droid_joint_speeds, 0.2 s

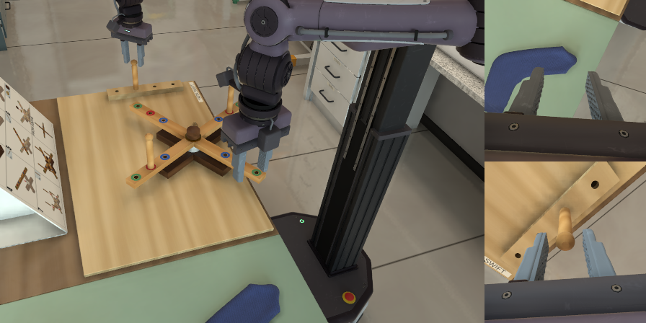R joints 87 54 -118 71 -60 8 59, 517 -418 950, 0 0 -100, 78 -63 0, 36. L joints 120 60 -125 111 -77 11 61, 443 301 1120, 0 0 -100, -97 -24 0, 44. Torso joints 889. Base. Camera 724 844 1674, -33 -68 -66, -93 36 9

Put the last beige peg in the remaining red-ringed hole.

[-0.19, -0.09, 0.00, -0.16, 0.16, 0.01, -0.02, 0.67, 0.00, 0.00, 0.00, 0.01, 0.00, 0.00, 0.00, 0.60, 0.000, 0.000, 0.000, 0.00]
